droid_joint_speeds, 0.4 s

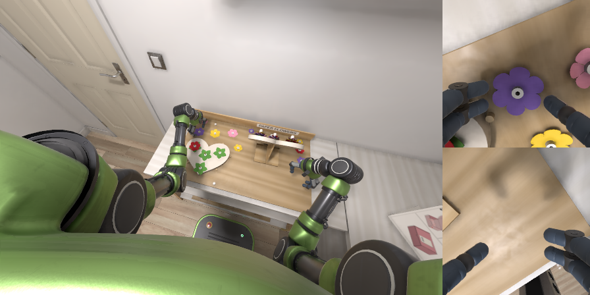R joints 19 -2 124 40 -105 122, 439 -273 112, 0 0 -100, -57 -82 0, 62, tips 0 -40 139, 12 39 140, -12 39 140. L joints 15 19 83 26 -72 137, 629 323 31, 0 0 -100, 90 -43 -1, 61, tips 0 40 139, 12 -39 140, -12 -39 140. Torso joints 621. Base. Camera 98 19 811, 49 14 -86, 28 -96 0

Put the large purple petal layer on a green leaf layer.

[0.00, 0.00, 0.00, 0.00, 0.00, 0.00, 0.51, 0.000, 0.000, 0.000, 0.000, 0.000, 0.000, 0.000, 0.000, 0.000, 0.00, -0.01, -0.05, 0.01, 0.05, -0.02, 0.51, 0.000, 0.000, 0.000, 0.000, 0.000, 0.000, 0.000, 0.000, 0.000, 0.000, 0.000, 0.000, 0.000]
